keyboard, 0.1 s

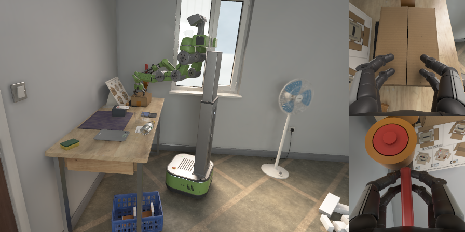R -312 335 2473, -85 53 4, -13 -14 -98, 15, tips 18 -18 147, 18 14 145, -18 15 146, -18 -16 146. L -339 520 2187, 4 82 57, 100 0 -8, 54, tips 18 36 147, 18 -35 146, -18 -36 146, -18 38 147. Base. Camera 657, 2 33 95, 100 -6 0

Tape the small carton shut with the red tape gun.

R> x15
